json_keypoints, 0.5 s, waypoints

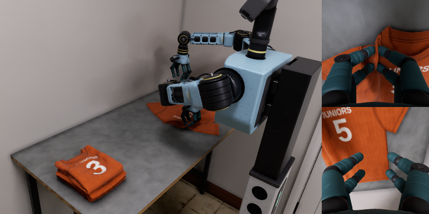R 553 -324 192, 0 -1 -100, 99 -13 0, 41, tips 19 -29 131, 19 29 131, -19 29 131, -19 -29 131. L 360 -164 26, 0 1 -100, 100 0 0, 0, tips 19 9 129, 19 -7 129, -19 -8 129, -19 8 129. Base. Camera -246 957 747, 52 -73 -45, -79 -61 8
{"right": {"points": [553.1, -323.0, 312.1, 522.9, -319.7, 192.0, 583.6, -327.7, 192.2], "thumb": [18.5, -28.5, 131.3], "index": [18.6, 28.9, 131.2], "middle": [-18.6, 28.5, 131.3], "ring": [-18.6, -28.5, 131.3]}, "left": {"points": [359.8, -164.5, 146.4, 369.5, -163.8, 26.4, 349.5, -163.9, 26.4], "thumb": [18.6, 9.2, 129.2], "index": [18.6, -6.8, 128.7], "middle": [-18.6, -7.8, 129.2], "ring": [-18.6, 7.7, 129.0]}, "base": [0.0, 0.0, 0.000]}

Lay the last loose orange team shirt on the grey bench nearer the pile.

{"right": {"points": [553.0, -321.8, 312.0, 522.9, -318.6, 192.0, 583.6, -326.6, 192.1], "thumb": [18.5, -28.3, 131.3], "index": [18.6, 28.4, 131.2], "middle": [-18.6, 28.2, 131.3], "ring": [-18.6, -28.1, 131.3]}, "left": {"points": [359.5, -163.4, 146.6, 369.2, -162.7, 26.6, 349.2, -162.8, 26.6], "thumb": [18.7, -14.6, 114.3], "index": [18.6, 27.6, 102.3], "middle": [-18.6, 27.4, 102.2], "ring": [-18.6, -27.2, 102.0]}, "base": [-30.9, 65.1, -0.004]}
